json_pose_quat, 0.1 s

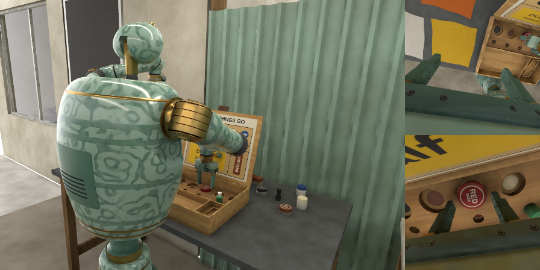R 494 3 57, 1 0 -100, 1 -100 0, 66. L 450 308 419, 0 0 -100, 0 -100 0, 110. Base. Camera -514 -686 599, 79 56 -23, 59 -81 4
{"right": {"position": [0.494, 0.003, 0.057], "rotation": [0.001, 1.000, 0.006, 0.003], "gripper": 0.066}, "left": {"position": [0.450, 0.308, 0.419], "rotation": [0.000, 1.000, 0.000, 0.000], "gripper": 0.110}, "base": [0.000, 0.000, 0.000]}

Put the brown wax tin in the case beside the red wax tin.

{"right": {"position": [0.495, 0.002, 0.081], "rotation": [0.000, 1.000, 0.006, 0.002]}, "left": {"position": [0.449, 0.308, 0.419]}}
